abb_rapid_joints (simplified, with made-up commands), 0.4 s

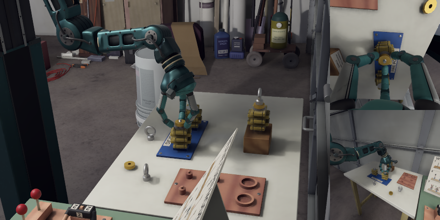R joints -5 13 86 -14 -61 -158, 522 17 92, 0 0 -100, -97 24 0, 34, tips 0 -25 153, 22 13 152, -22 13 152. Torso joints 809. Base. Camera 1071 -977 647, -47 78 -42, 87 49 -5
MoveAbsJ [-5.3,12.9,85.6,-14.0,-60.8,-158.3], v10, fine, tool0;
g_MoveTo 34.0;
Set_thumb [0.0,-25.2,152.7];
Set_index [22.1,12.8,152.3];
Set_middle [-21.8,12.6,152.1];
Set_torso [809.2];
Set_base [0.0,0.0,0.0];

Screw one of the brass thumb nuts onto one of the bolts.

g_MoveTo 23.7;
Set_thumb [0.0,-18.2,152.7];
Set_index [18.1,10.8,152.3];
Set_middle [-17.4,10.4,152.1];
